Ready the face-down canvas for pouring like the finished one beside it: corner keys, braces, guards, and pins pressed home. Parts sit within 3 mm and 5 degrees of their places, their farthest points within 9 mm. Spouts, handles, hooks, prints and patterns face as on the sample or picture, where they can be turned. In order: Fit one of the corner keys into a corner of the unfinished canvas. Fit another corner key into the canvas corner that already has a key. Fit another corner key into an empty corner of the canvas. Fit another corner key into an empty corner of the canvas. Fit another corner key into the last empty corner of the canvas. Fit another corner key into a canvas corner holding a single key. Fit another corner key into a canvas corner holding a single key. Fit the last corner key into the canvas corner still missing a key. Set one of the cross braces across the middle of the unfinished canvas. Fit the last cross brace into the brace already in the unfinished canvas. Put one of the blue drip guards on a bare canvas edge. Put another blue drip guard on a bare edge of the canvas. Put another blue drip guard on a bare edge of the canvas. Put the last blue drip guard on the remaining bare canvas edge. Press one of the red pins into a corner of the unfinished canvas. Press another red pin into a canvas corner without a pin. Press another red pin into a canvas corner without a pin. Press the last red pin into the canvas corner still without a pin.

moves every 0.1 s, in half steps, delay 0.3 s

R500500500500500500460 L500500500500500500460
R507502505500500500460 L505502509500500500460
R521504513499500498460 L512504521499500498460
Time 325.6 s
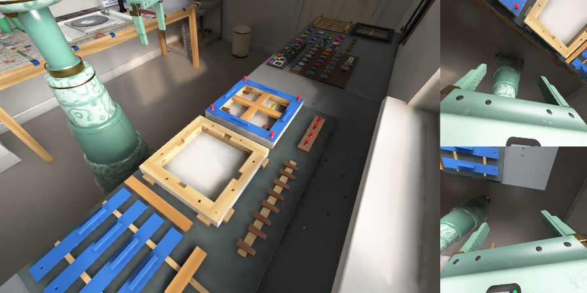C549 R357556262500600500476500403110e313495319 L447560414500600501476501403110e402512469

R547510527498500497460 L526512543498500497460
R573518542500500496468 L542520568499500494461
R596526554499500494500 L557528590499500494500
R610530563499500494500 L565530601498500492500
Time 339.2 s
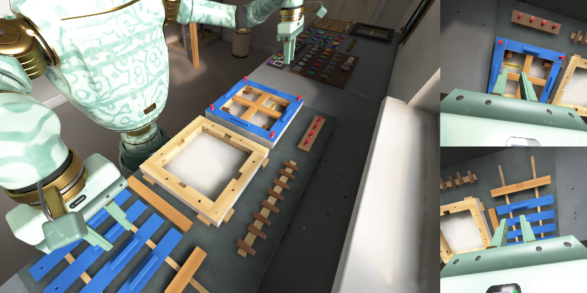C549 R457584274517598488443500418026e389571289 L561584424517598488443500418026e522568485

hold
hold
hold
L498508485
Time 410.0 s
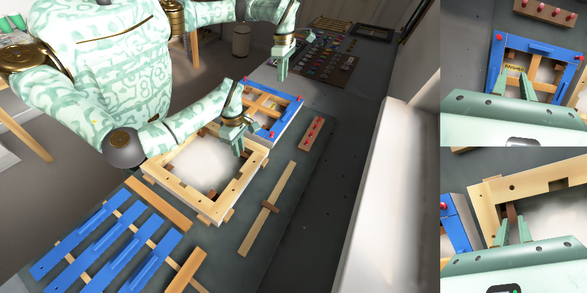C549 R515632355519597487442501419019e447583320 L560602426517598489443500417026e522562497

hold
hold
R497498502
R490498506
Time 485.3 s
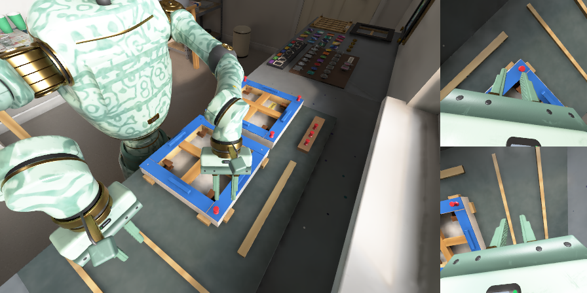C549 R456603274517598488443500418027e375550284 L505614308502592461400501498029e501571400

L609500590505460502500
L608502589506460503500
L608502589508460502500
L607500590506460503500
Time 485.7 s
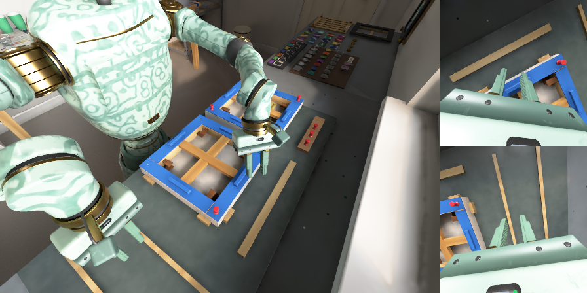C549 R456603274517598488443500418027e375550284 L527614326511594466405500470029e515572414

L607500590505460502500
L607500590505460502500
L606500588506462503500
L601500584505464504500
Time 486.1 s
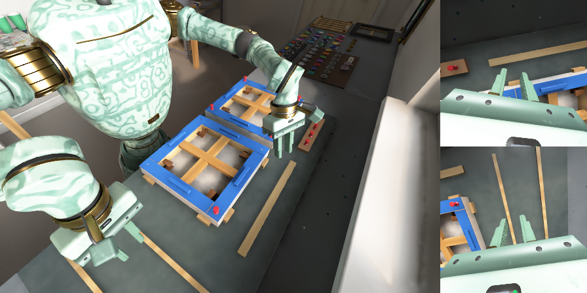C549 R456603274517598488443500418027e375550284 L549615345517595474417500444029e523571427

L591504578504466503500
L566522557503474501500
L543542536503484501500
L518550515500492500500
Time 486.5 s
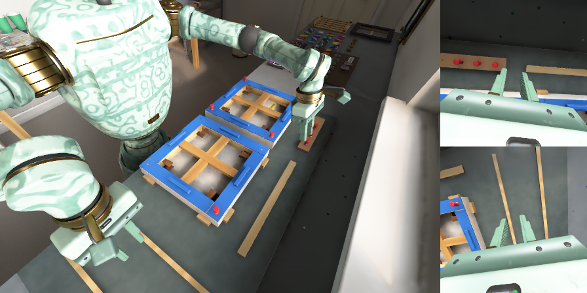C549 R456603274517598488443500418027e375550284 L571615362521596483435501424029e526569435

L505542504
L499524503
hold
hold
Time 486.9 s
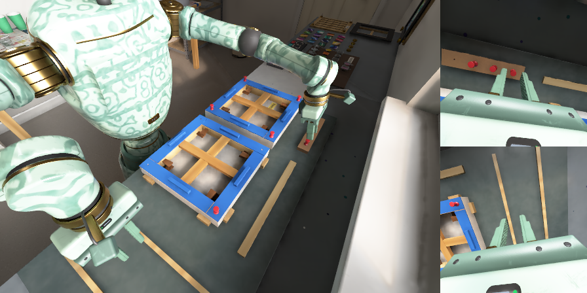C549 R457603274517598488443500418027e375550284 L579623369521597486444501417029e526572436

L499498498
hold
hold
L497508499
L497516499
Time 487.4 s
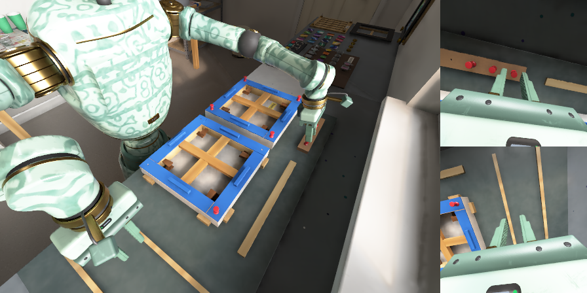C549 R456603274517598488443500418027e375550284 L579625369522597486444501417029e526574437

L499524498e498504497
L500524500
L500520500
L498516501
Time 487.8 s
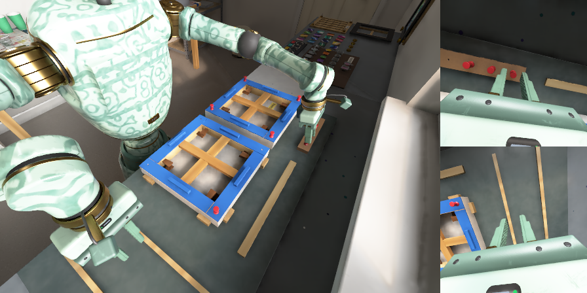C549 R456603274517598488443500418027e375550284 L578627369522597486444501417029e526574437

L498508501
L498504501502500499471
hold
hold
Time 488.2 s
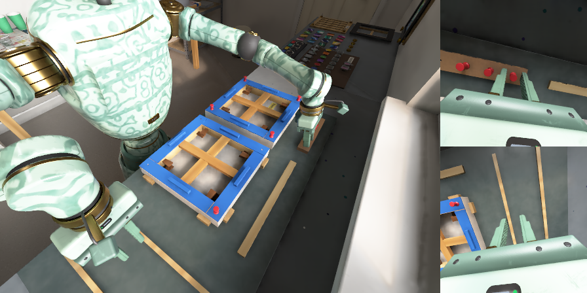C549 R456603274517598488443500418027e375550284 L578632369522597486444501417029e525576436

hold
L500496500
L500484500
L497470499498502501500
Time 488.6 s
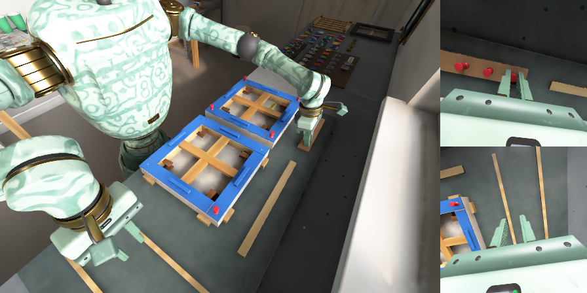C549 R456603274517598488443500418027e375550284 L578632369522597487444502417013e525576436

L487448498500506500500
L474436494500512500500
L447446486500524500500
L419468478501536502500
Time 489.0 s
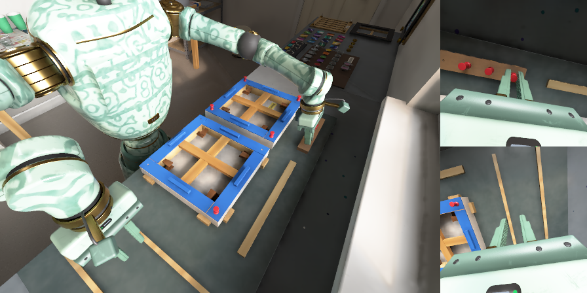C549 R457603274517598488443500418027e375550284 L578628368522597486443501418013e526575436

L396486473501546502500
L381496467501554502500
L380500468501556502500
L387502469501552502500
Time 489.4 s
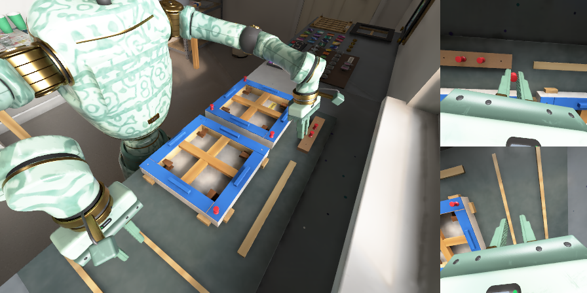C549 R456603274517598488443500418027e375550284 L566619365519597482428501431013e527572440

L407502476501542502500
L430502481501532502500
L459506488501518502500
L481508495500508500500
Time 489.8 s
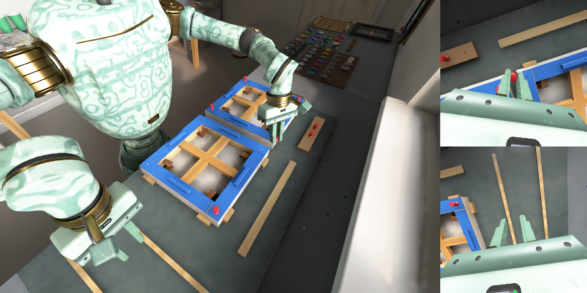C549 R456603274517598488443500418027e375550284 L542619358511597477408501462013e528574442

L493506499
L498502501
hold
hold
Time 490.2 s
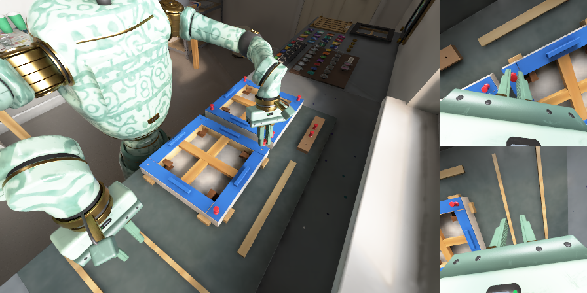C549 R457603274517598488443500418027e375550284 L535620356508597476404501473013e527575441

L501510502
L501518502
L501522502
L501518502
L501520502
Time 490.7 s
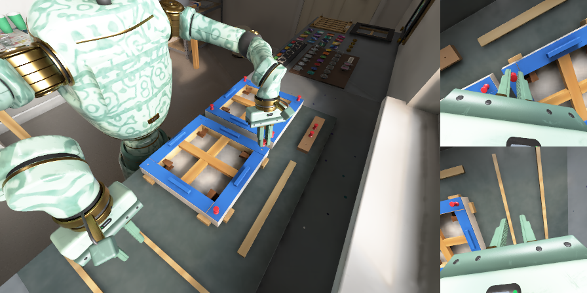C549 R456603274517598488443500418027e375550284 L535621356508597476404501473013e527576441

L500524500
L502528499
L502532499
L502528499
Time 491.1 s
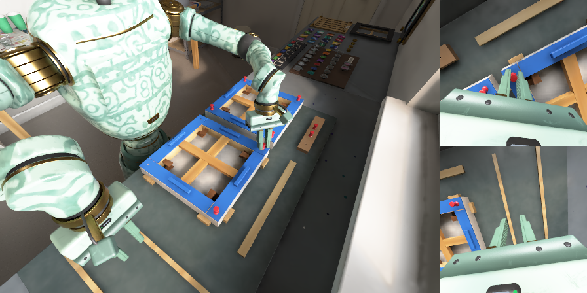C549 R456603275517598488443500418027e375550284 L535625356508597476404501473013e526578441

hold
hold
L501512502
L499502503
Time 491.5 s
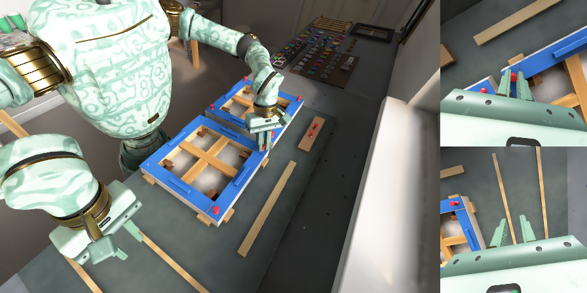C549 R456603275517598488443500418027e375550284 L535626356508597475404502473013e526580441

L499498503
L499498503501500502516
hold
hold
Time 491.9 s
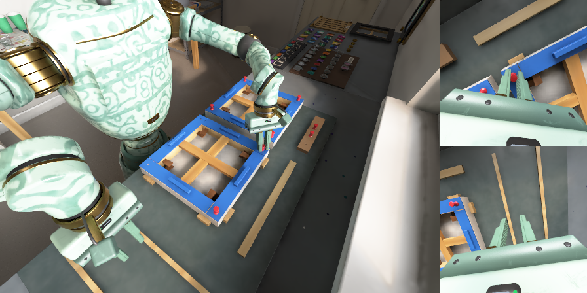C549 R456603274517598488443500418027e375550284 L535626356508597476404501473013e526579441

hold
L500496500
L500482500
L501466502
L507444505500498500500
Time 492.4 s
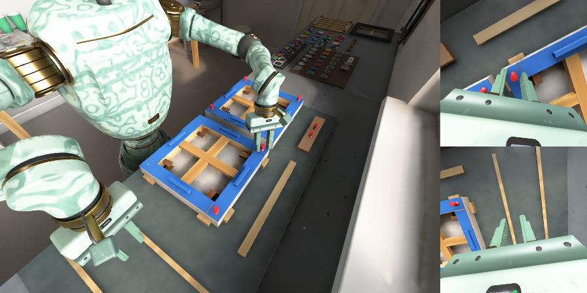C549 R456603274517598488443500418027e375550284 L535626356507597476404501473029e526579441

L519432510500492500500
L549446523500480500500
L579472536500470500500
L604490548500460500500
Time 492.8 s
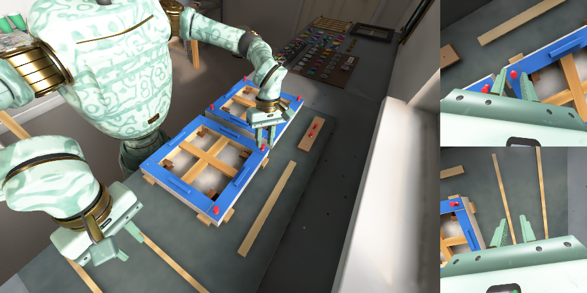C549 R456603274517598488443500418027e375550284 L536620357508597476404501472029e527575441

L619496553500452500500
L625498557499450498500
L625500557499450498500
L614504553499454498500
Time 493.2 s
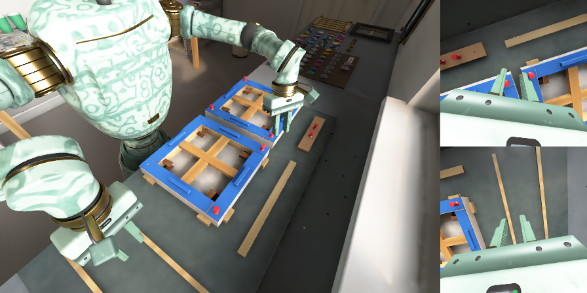C549 R457603274517598488443500418027e375550284 L551612363512597478411501454029e529570445

L599512546499460498500
L568538531499474498500
L538560515501484497500
L515560506
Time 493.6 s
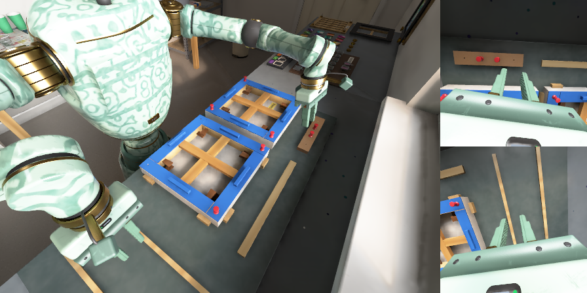C549 R456603275517598488443500418027e375550284 L576612375519597483433500426029e529568446

L504544503
L498524501
hold
hold
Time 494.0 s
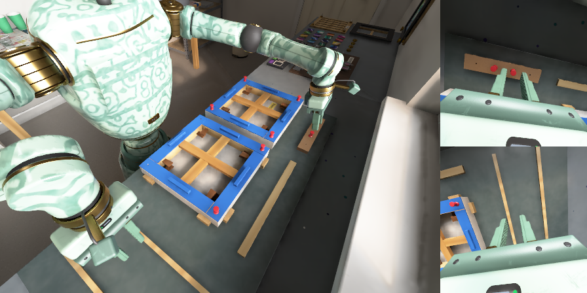C549 R457603274517598488443500418027e375550284 L586622379522597487443501418029e528572443

hold
L499508498
L498518497
L498524497
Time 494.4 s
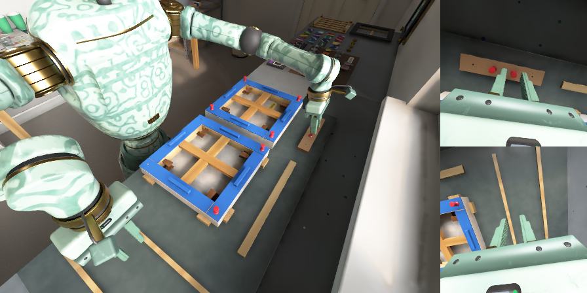C549 R457603274517598488443500418027e375550284 L586625379522597487443501418029e528573443

L499522498498500501500
L498520501
L498518501
hold
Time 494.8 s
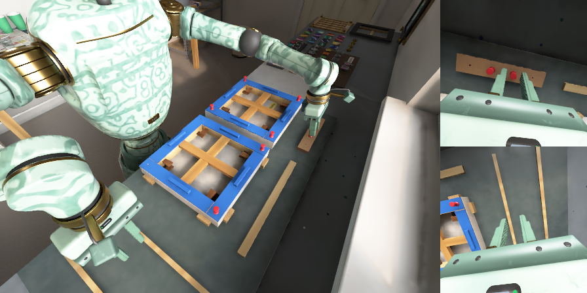C549 R457603274517598488443500418027e375550284 L586629379522597487443501418029e527575442

L500502500500500500471
hold
L498498501
hold
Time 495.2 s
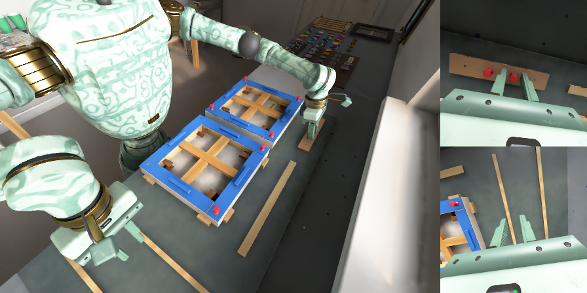C549 R457603274517598488443500418027e375550284 L586632379522597486443501418029e527577442

L498496501
L500484500
L498466501e506478506
L488440502500506500500
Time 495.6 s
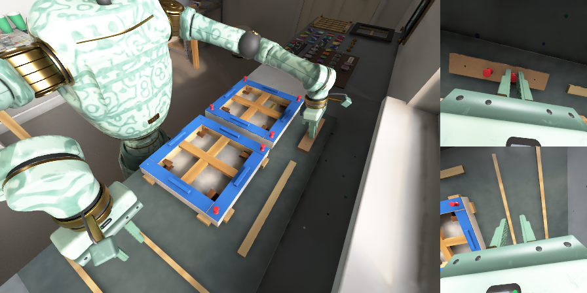C549 R456603274517598488443500418027e375550284 L586632379522597486443501418013e527577442

L471424505500516500500
L439436509500532500500
L408460512501550502500
L382484517501564502500
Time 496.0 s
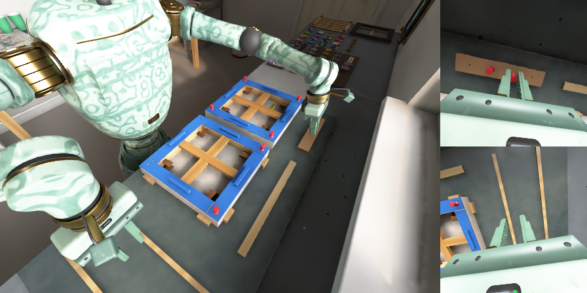C549 R457603274517598488443500418027e375550284 L585626379522597486442501418013e528573444

L369494520501572502500
L360500520501574502500
L360500520501576502500
L359500521501576502500
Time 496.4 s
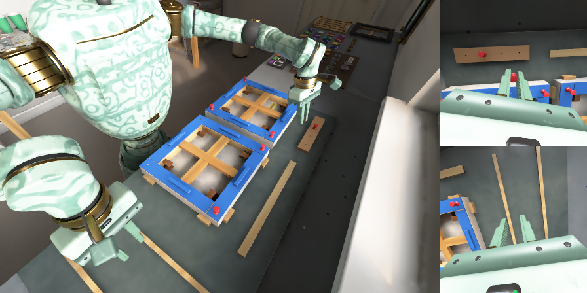C549 R457603274517598488443500418027e375550284 L568616381517596480419501441013e530572458

L359500521502576503500
L359500521502576503500
L360500523501576502500
L360502523501576502500
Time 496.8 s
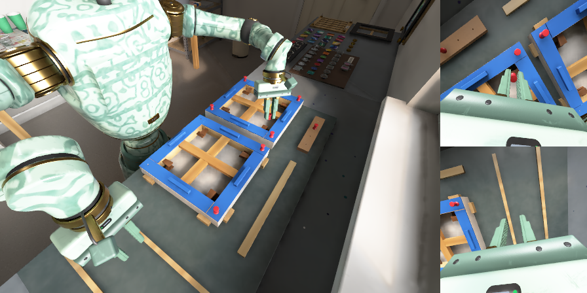C549 R456603274517598488443500418027e375550284 L540616385504597474401501490013e529575470

L360500523501576502500
L362500524503574501500
L371500523503570501500
L392502519501558502500
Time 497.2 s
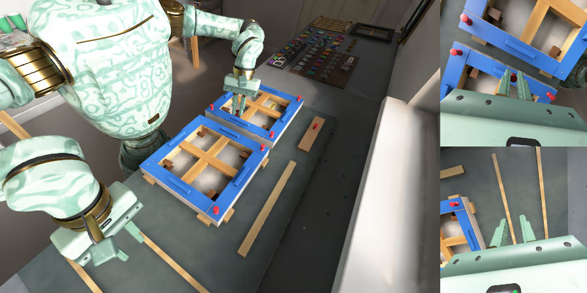C549 R456603275517598488443500418027e375550284 L511616389490597477409501542013e529576472

L417506516501546502500
L450514509501528502500
L477522504500512500500
L494516501
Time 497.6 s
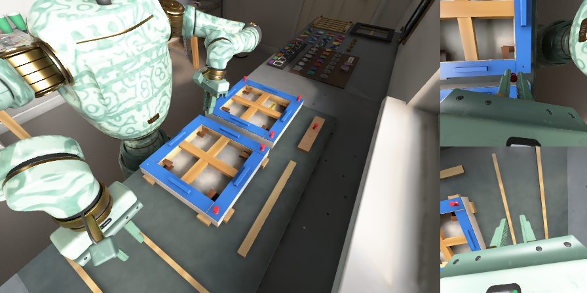C549 R456603274517598488443500418027e375550284 L486616393480597485439500579013e529577464

L498506501
hold
hold
L500508500498500501500
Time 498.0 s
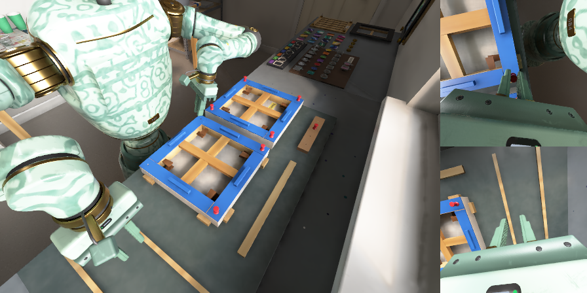C549 R457603274517598488443500418027e375550284 L479620394478597488449499586013e529580461

L501518502497500504500
L501520502
L501518502
L500520500
L499522498
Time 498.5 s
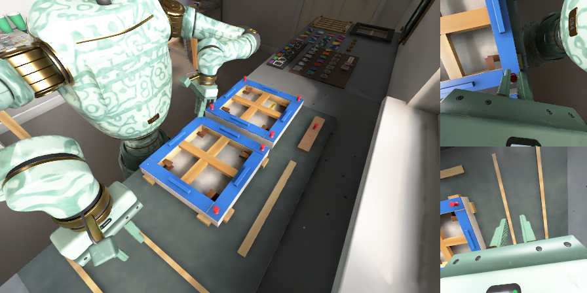C549 R456603274517598488443500418027e375550284 L479622394477597487449499586013e528582462

L497524499
L497528499
L497524499
hold
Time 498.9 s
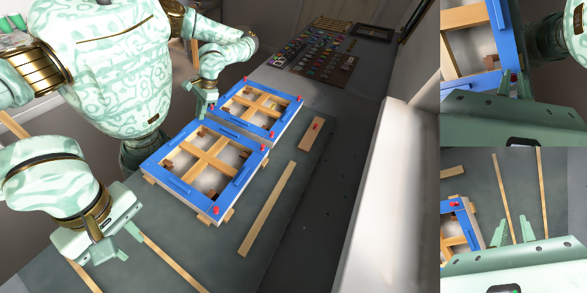C549 R456603275517598488443500418027e375550284 L479625394477596487449499586013e527585463

hold
L498510501
L498500501e498506497
L498498501
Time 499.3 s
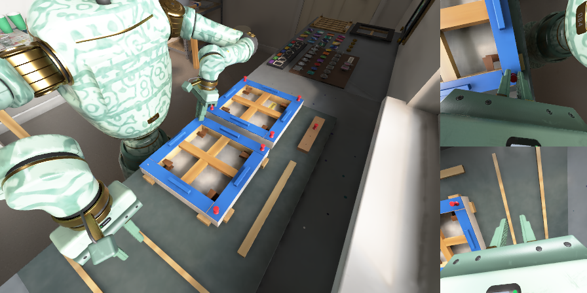C549 R456603275517598488443500418027e375550284 L479626394477596486449500586013e527586464

L498498501500500500516
hold
hold
hold
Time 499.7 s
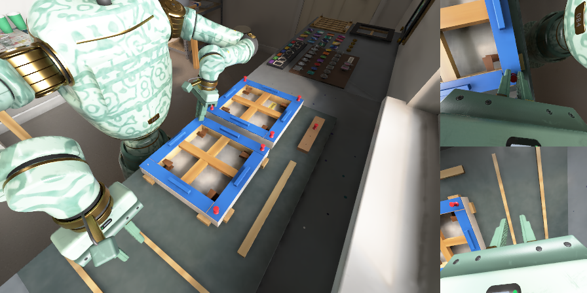C549 R457603274517598488443500418027e375550284 L479626394477596487449499586013e527586463

L500496500
L500484500
L501468502
L512454500500494500500
L529448498500486500500
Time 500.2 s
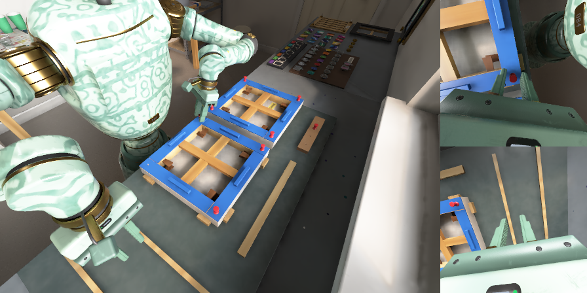C549 R456603274517598488443500418027e375550284 L479626394477596487449499586029e527586464

L560462497500470500500
L590482494500454500500
L612496493500442500500
L628498491500434500500
